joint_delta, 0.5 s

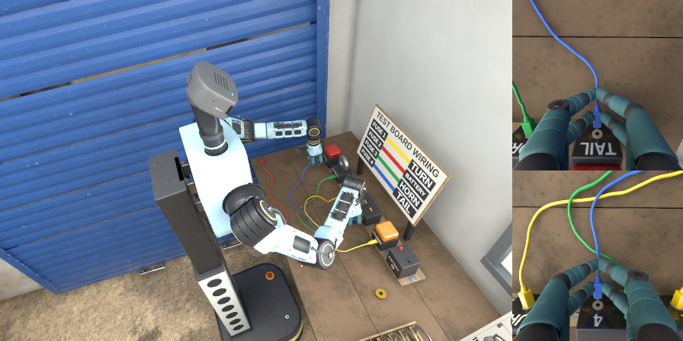R joints 31 10 -44 77 27 -94 -46, 476 -79 844, 0 0 -100, 8 100 0, 0, tips 18 -4 131, 19 6 131, -19 12 131, -19 -11 131. L joints 31 33 -36 76 43 -87 -75, 509 287 845, 2 0 -100, 9 100 0, 0, tips 19 3 131, 19 -6 132, -19 -11 130, -19 11 131. Torso joints 804. Base. Camera 11 -684 1922, 15 69 -71, 93 -34 -14

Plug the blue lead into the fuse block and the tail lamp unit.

R536480505432508518472501t500527482i500463471m500463475r500536475 L543469490429494510472501t500474482i500539469m500536475r500463474 B500500500
